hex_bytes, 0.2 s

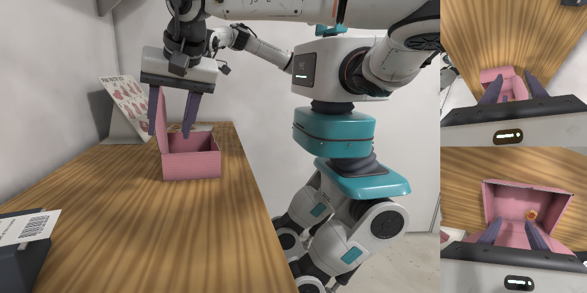R -109 172 762, -25 97 -3, 13 0 -99, 65. L -111 124 518, -28 86 42, -95 -18 -25, 62. Base. Camera 290, 0 30 95, 100 1 0

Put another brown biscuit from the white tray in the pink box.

8BE53C7C480E7F78317E5800800800800800800840800800800
